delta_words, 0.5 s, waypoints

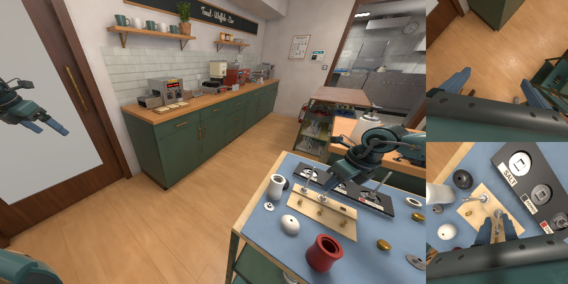R 393 369 335, -7 98 19, 93 0 36, 24. L -590 227 464, 8 92 38, 98 -1 -18, 110. Base. Camera 1311, 0 51 86, 100 0 0

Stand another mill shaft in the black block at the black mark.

R right 0 close 22 L right 0 B500500500
